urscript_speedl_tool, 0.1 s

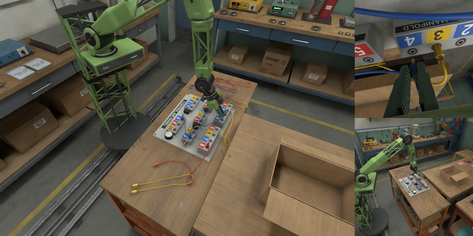R 259 791 759, 50 84 -21, 41 -1 91, 13. Base. Camera 883, 0 73 68, 100 0 0

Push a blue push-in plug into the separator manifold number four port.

speedl(in_tool([0.004, 0.002, 0.008, 0.00, 0.00, 0.00]), a=5)
rq_move(255)
set_base([0.000, 0.000, 0.00])
